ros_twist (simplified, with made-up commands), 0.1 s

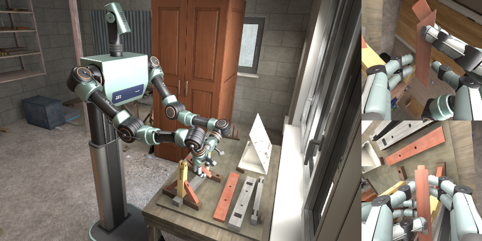R 632 -38 279, 0 44 -90, -14 -89 -44, 17, tips 0 -16 145, 12 17 146, -12 18 146. L 582 -29 298, -13 -87 -47, 43 -48 77, 33, tips 0 26 145, 12 -24 146, -12 -23 146. Base. Camera 1029 -849 915, -50 76 -40, 83 56 3

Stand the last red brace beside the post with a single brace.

right_twist: {linear: {x: 0.000, y: 0.000, z: 0.000}, angular: {x: 0.00, y: 0.00, z: 0.00}}
right_gripper: {position: 0.002}
right_thumb: {thumb_x: 0.000, thumb_y: 0.000, thumb_z: 0.000}
right_index: {index_x: 0.000, index_y: 0.000, index_z: 0.000}
right_middle: {middle_x: 0.000, middle_y: 0.000, middle_z: 0.000}
left_twist: {linear: {x: 0.000, y: 0.000, z: 0.000}, angular: {x: 0.00, y: 0.00, z: 0.00}}
left_gripper: {position: 0.039}
left_thumb: {thumb_x: 0.000, thumb_y: 0.000, thumb_z: 0.000}
left_index: {index_x: 0.000, index_y: 0.000, index_z: 0.000}
left_middle: {middle_x: 0.000, middle_y: 0.000, middle_z: 0.000}
cmd_vel: {linear: {x: 0.000, y: 0.000}, angular: {z: 0.00}}
